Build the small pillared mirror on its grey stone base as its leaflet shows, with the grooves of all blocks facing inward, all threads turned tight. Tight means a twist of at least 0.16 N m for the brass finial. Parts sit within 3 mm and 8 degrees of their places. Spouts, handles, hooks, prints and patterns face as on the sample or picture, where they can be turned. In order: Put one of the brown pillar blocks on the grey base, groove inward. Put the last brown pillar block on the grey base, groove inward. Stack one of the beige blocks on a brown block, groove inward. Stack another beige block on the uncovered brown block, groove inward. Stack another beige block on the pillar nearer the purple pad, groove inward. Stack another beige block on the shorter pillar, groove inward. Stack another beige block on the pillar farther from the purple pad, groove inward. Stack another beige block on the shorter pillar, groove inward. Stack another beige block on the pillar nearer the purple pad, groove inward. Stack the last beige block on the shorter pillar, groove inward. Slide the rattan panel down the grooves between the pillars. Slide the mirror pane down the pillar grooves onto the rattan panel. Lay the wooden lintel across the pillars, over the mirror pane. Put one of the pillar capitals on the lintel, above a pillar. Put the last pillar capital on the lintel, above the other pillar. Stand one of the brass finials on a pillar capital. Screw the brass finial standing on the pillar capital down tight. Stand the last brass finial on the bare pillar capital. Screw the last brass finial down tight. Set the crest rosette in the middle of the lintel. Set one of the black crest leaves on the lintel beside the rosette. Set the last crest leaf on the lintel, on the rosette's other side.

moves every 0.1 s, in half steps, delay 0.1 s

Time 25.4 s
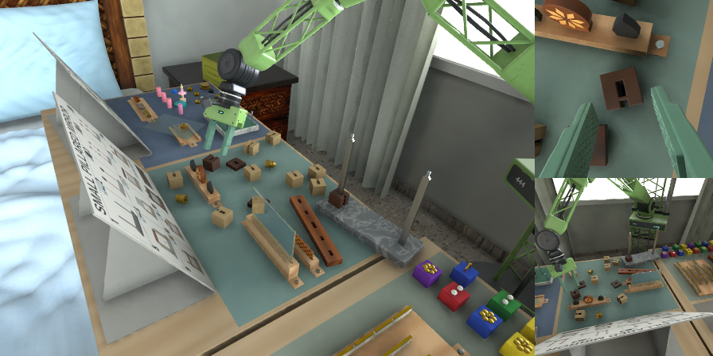C536 R472636460474587457415500552049e578511465

R492528486
R492528486
R494524488
R496518492
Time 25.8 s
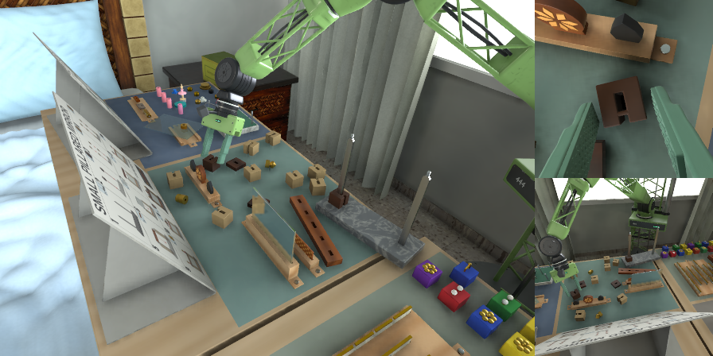C536 R470642457474587457415500552049e575515464

R498508496
R498504498
hold
hold
R500500500500502500460
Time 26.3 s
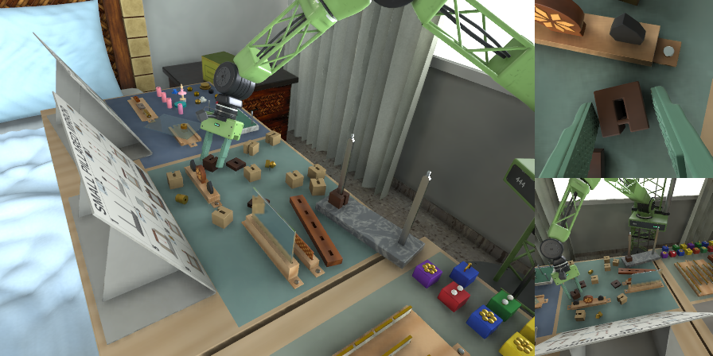C536 R470643456474587457415500552049e575516463

R500500500500502500460
R500500500500500500460
R500500500500500500460
hold
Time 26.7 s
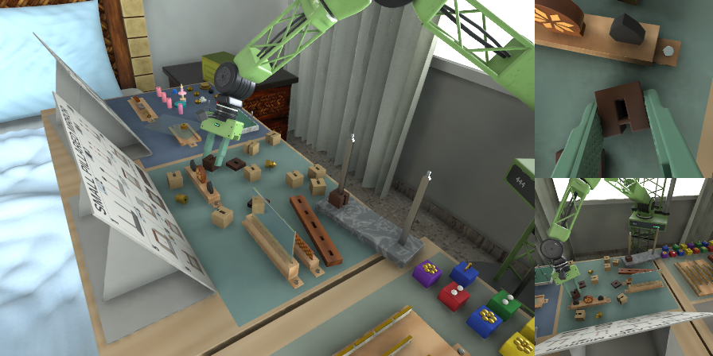C536 R470643456474587458415500553035e575516463

hold
hold
hold
R500486502
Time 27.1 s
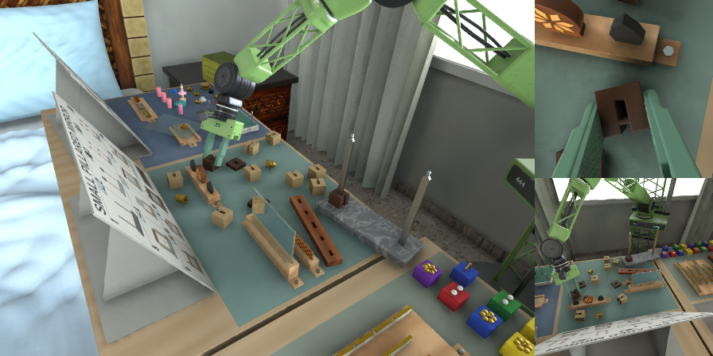C536 R470643456474587458415500553034e575516463

R500470500
R504448498
R510434494500498500500
R534426480502492500500
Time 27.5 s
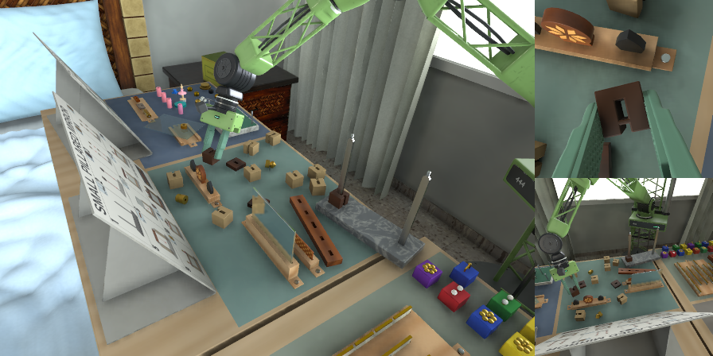C536 R471633456474587458415500552034e578509462

R558432463502486498500
R575438451504478496500
R583446447506472496500
R585450443508470496500
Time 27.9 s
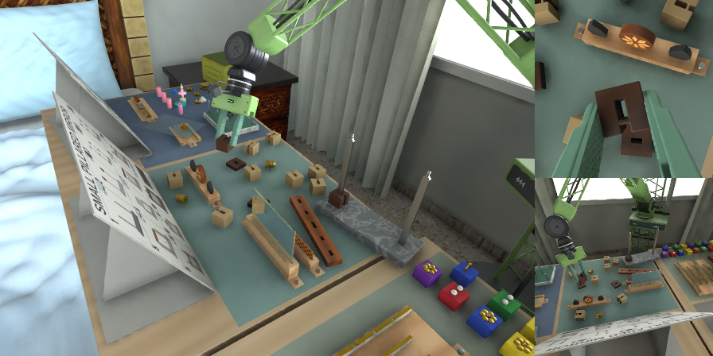C536 R486619446481588457408499539034e589494456

R585450445508470496500
R587452445506468498500
R587452445504468498500
R587452445502468498500
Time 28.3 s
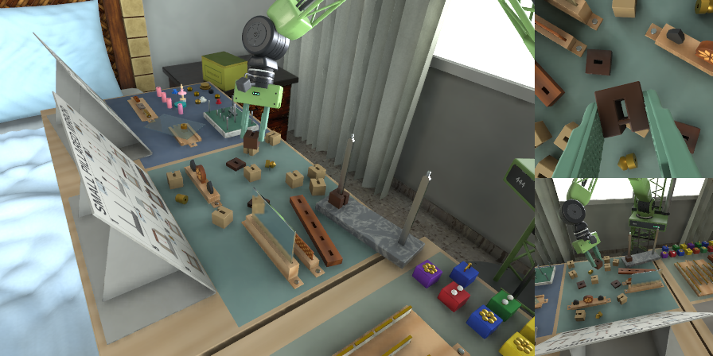C536 R505608434492591459401499517034e600479448

R585452445502468498500
R585452445502468498500
R587452445502468498500
R587454443500468498500
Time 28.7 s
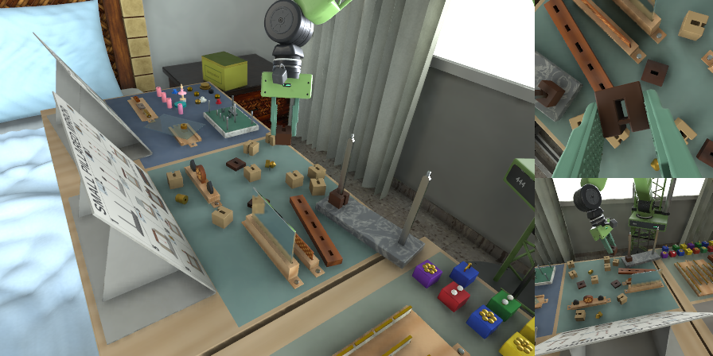C536 R521599423501591459400499496034e609470442

R587456443498470498500
R589460443498470498500
R589460443498468498500
R591462441496468498500
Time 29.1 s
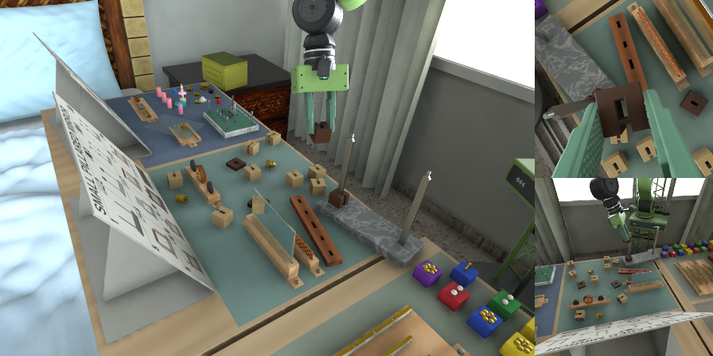C536 R543589409512591460405499470034e625458433

R591468441496468498500
R593472441496468496500
R593478441494468496500
R593486439494468494500
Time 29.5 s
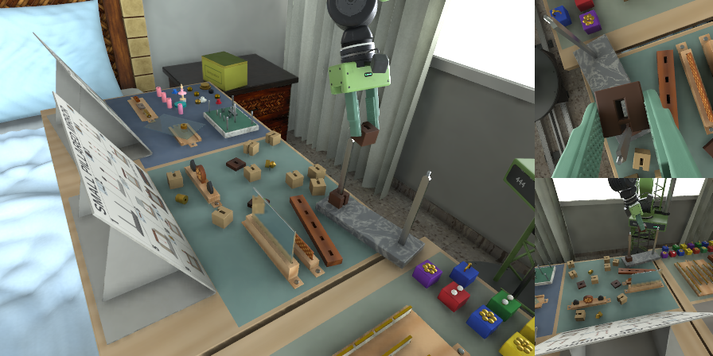C536 R561583398521590461413499451034e634452428

R595494439494470494500
R587506443494478496500
R579514451496486496500
R556518463498492496500
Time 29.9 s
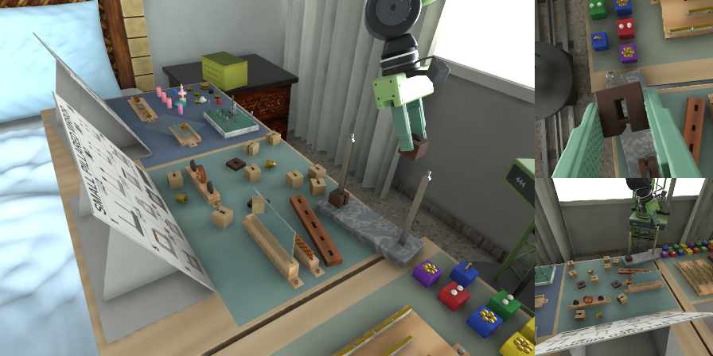C536 R583583384531587463424500435034e644447420

R532514478
R514508490
hold
R500500500
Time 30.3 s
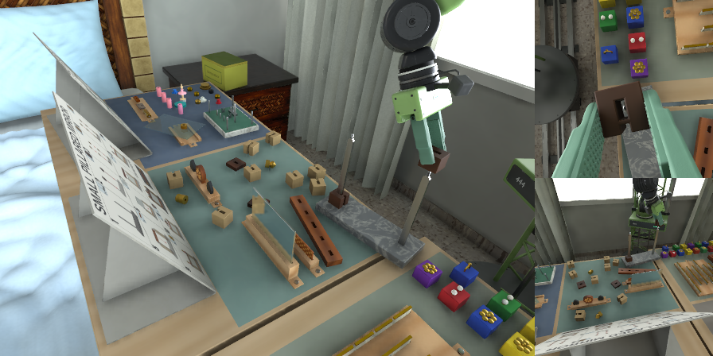C536 R587585381533587463425500434034e645446418

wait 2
R500504502
R500510502500498502500
R500512502
R500510500
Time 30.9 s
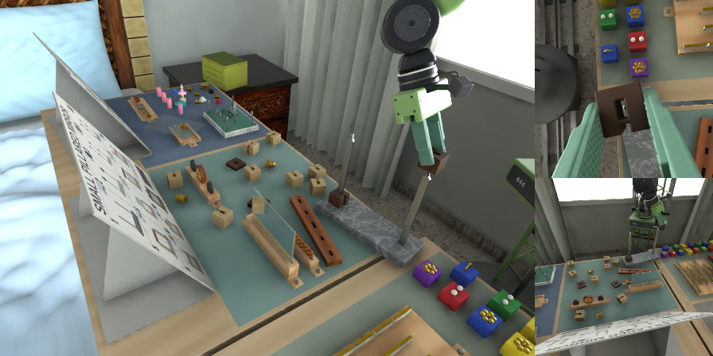C536 R587586382533587463425500433034e645447418

R500510500
R500510500
R500506500
R500502500
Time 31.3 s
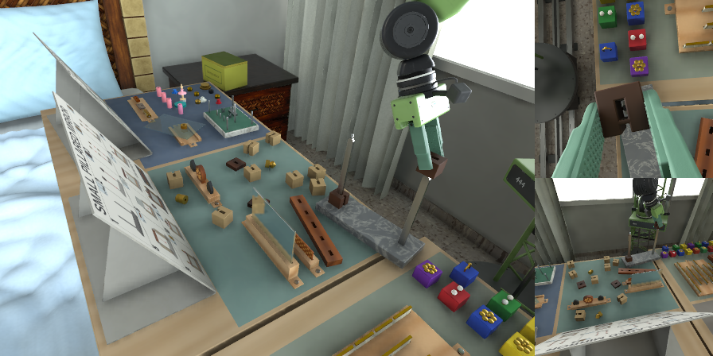C536 R587589382532587463426499433034e643448418

hold
hold
R500510500
R500520500
R500530500
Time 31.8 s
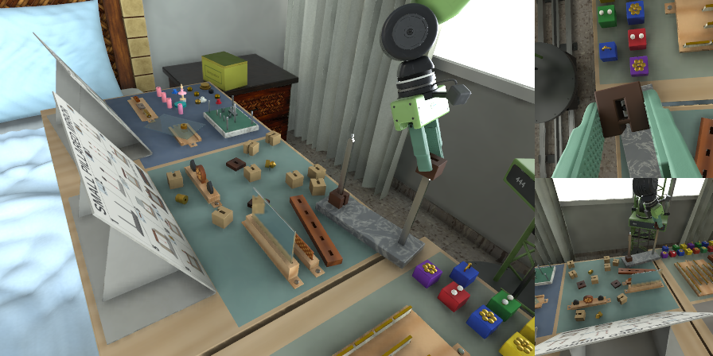C536 R587590382532587463426499433034e641448417

R500538502
R500554500
R500566500
R500574500502500500500
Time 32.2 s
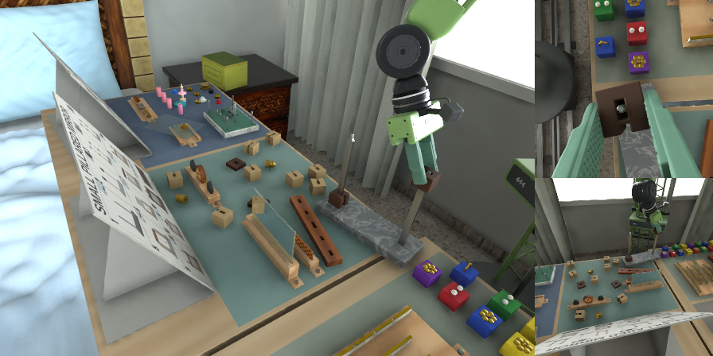C536 R587599382533587463426499433034e636451417

R500576500
R500576500
R500574502
R500574502
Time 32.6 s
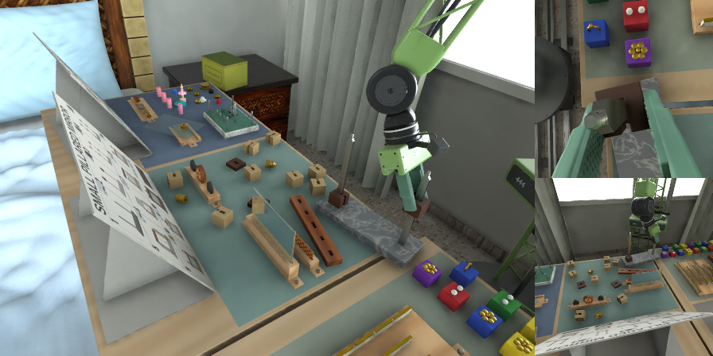C536 R587617382533587464426500433034e620462414

R498574500
R498568500
R500558500
R500544498
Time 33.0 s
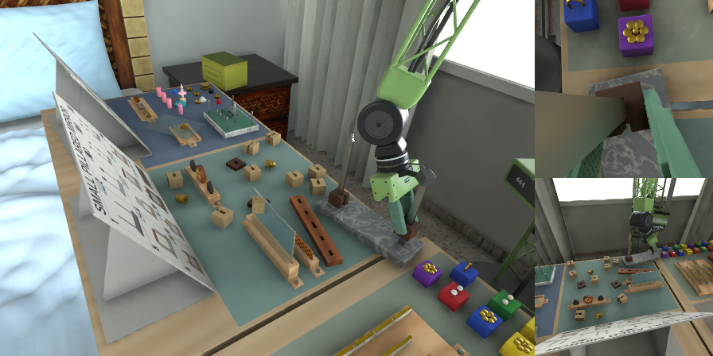C536 R587633382533587464426501433034e608472412

R500522500
R500508500
hold
hold
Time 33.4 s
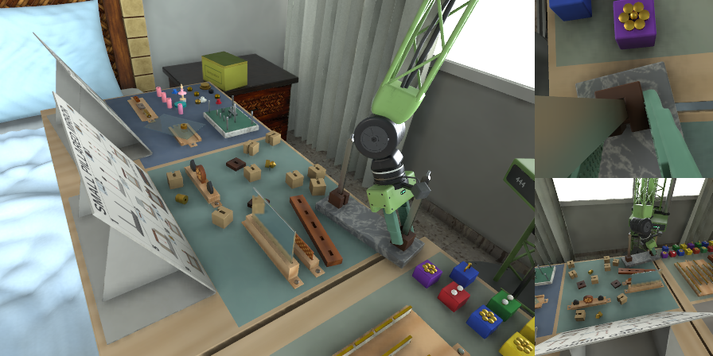C536 R587637382533587464426500433034e606474411

hold
R500500500
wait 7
R500500500500500500514
hold
hold
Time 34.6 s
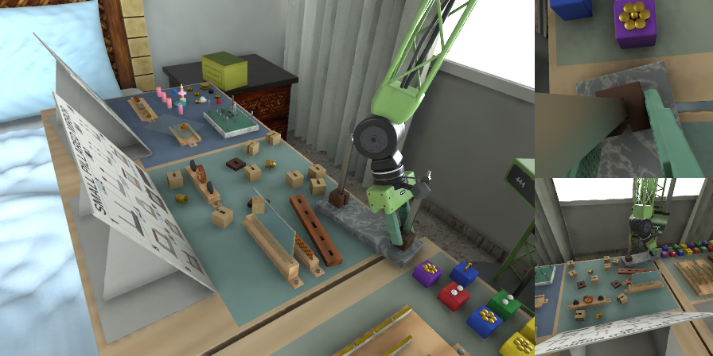C536 R587637382533587464426501433047e606474411

hold
hold
hold
R494488504
R490474510
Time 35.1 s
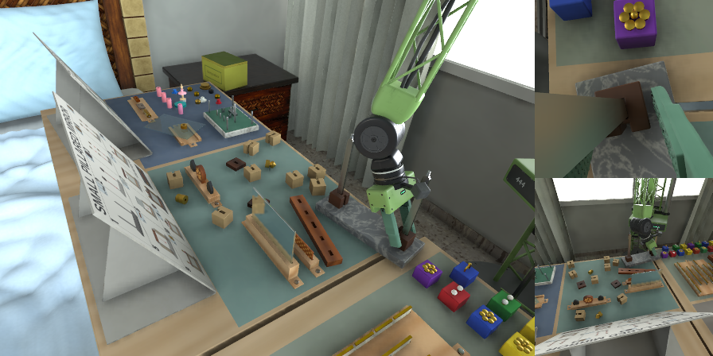C536 R587637382533587464426501433049e606474411

R486460516
R480450520
R478444522
R480444524
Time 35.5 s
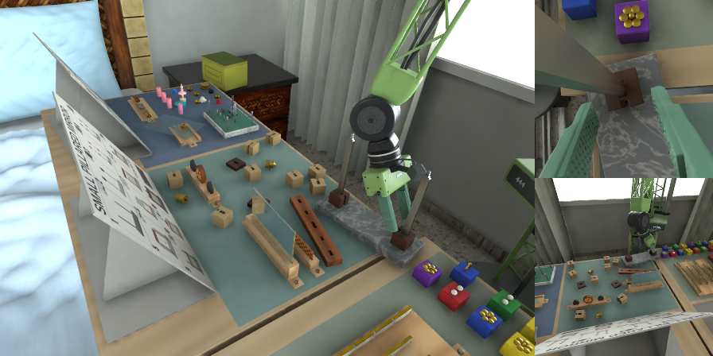C536 R584628386533587464426500433049e611469415

R478446524
R478446522
R480444522
R480444522
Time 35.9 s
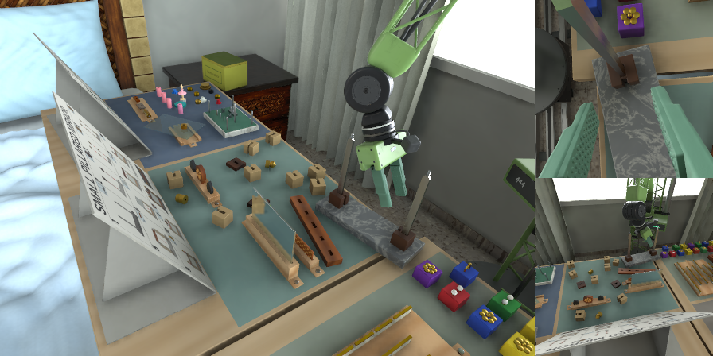C536 R578614392533587464426501433049e620461421

R478446524
R478446522
R480444522
R478444524
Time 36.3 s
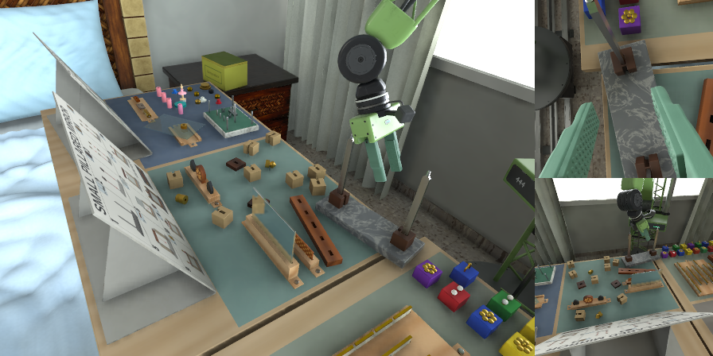C536 R574601397533587464426500433049e626457424

R473446538502500502500
R465446552504498506500
R457450571510498512500
R451460589518500516500
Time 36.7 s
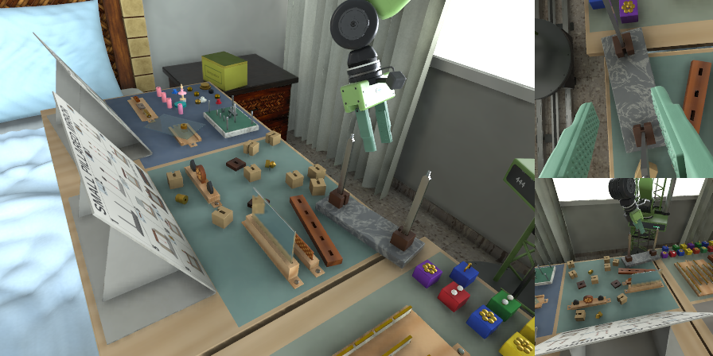C536 R566589408529590468426499433049e632453430

R449470599522500520500
R445480603524498522500
R445500603526498522500
R443520603526498524500
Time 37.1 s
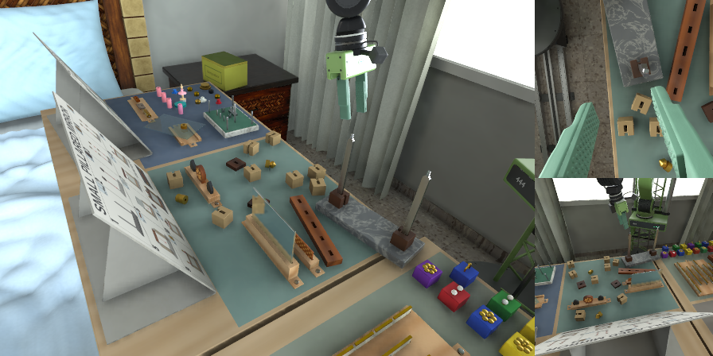C536 R554585430515598484427500432049e635451435

R447540599524498524500
R451556593524500524500
R453570585524500524500
R457576581524498524500
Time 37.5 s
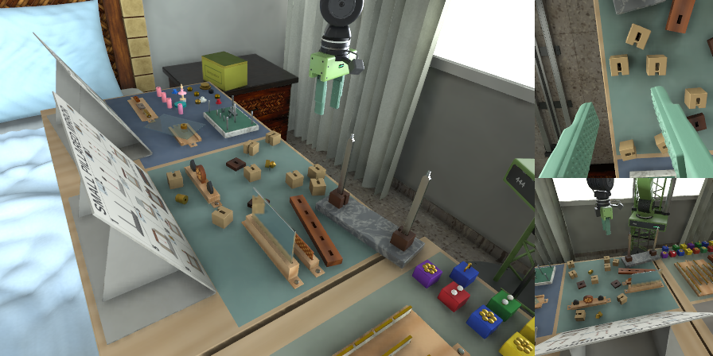C536 R544596451498600502427499432049e630455441

R457580577524498522500
R461578573524498522500
R465568564522500520500
R469556556518500518500
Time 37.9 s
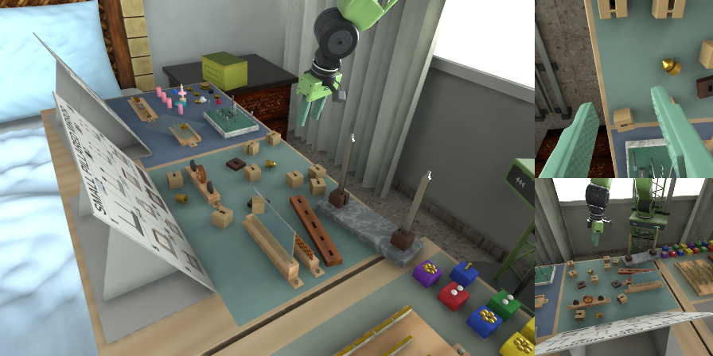C536 R535612467483597518428500431049e620462445

R471546546514498516500
R477540540512498514500
R478536536512500512500
R478532536512500510500
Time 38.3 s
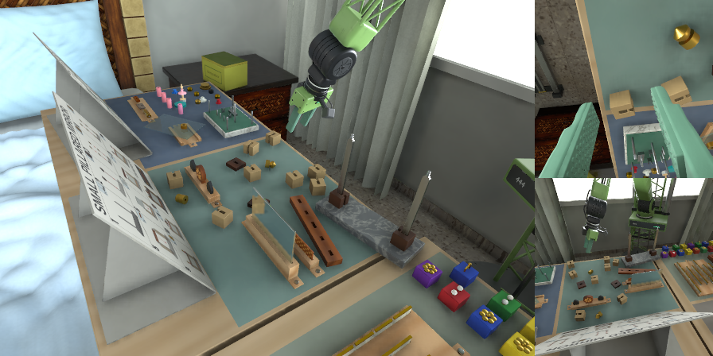C536 R529621477473592528428500431049e612468448

R476530536510500510500
R478528536510498510500
R475530540510498510500
R469534548508500508500
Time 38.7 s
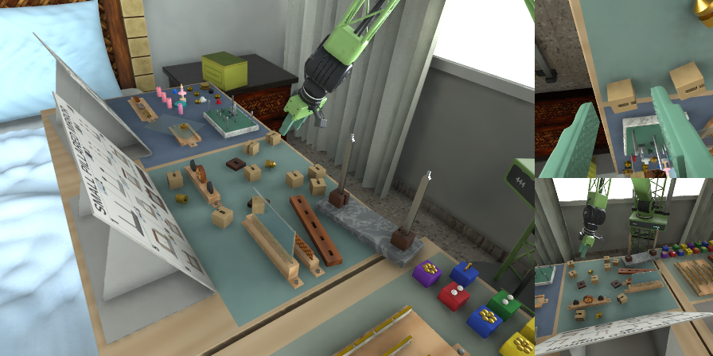C536 R524627485466588534429500430049e606474452

R471532548506500506500
R478524536504500504500
R488512520
hold
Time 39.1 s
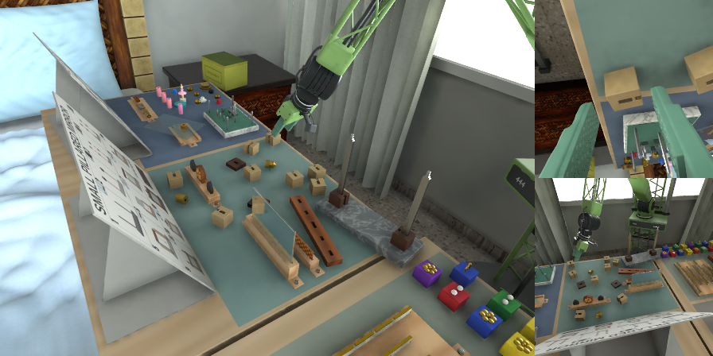C536 R519633493464586537428500430049e601480457

hold
hold
hold
R496508504
R492518508
